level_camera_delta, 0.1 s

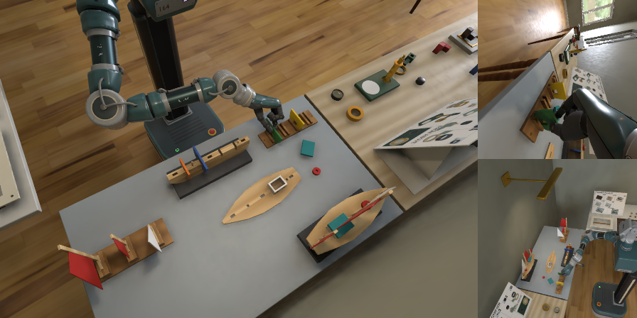R 154 767 503, 37 76 -53, 86 -6 51, 0, tips 15 37 125, 16 54 126, 6 44 74, -10 40 66, -21 39 60. Base. Camera 825, 5 89 45, 100 -6 0

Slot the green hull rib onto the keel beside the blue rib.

R500499500t501512496i502488495m500500497r500500498l501500497
